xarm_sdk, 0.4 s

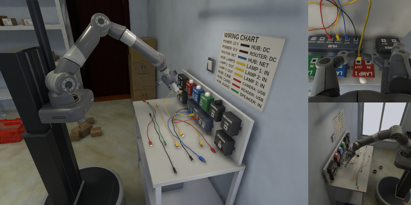R 722 268 185, 51 8 -86, -15 99 1, 8, tips 0 -18 158, 30 103 173, 0 13 161, -30 94 176. Camera 507 -860 671, 4 89 -45, 100 -4 -1
arm.set_servo_cartesian([722.4, 268.1, 184.9, 179.4, 30.9, -171.7])
arm.set_gripper_position(45)
arm.move_thumb(0.0, -18.1, 157.9)
arm.move_index(30.3, 103.1, 173.3)
arm.move_middle(0.0, 13.3, 160.6)
arm.move_ring(-30.3, 94.2, 176.2)

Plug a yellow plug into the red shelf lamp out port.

arm.set_servo_cartesian([745.4, 270.6, 177.7, 179.4, 30.0, -172.2])
arm.set_gripper_position(0)
arm.move_thumb(0.0, -10.6, 153.5)
arm.move_index(30.3, 106.2, 171.3)
arm.move_middle(0.0, 1.3, 153.6)
arm.move_ring(-30.3, 92.0, 177.2)
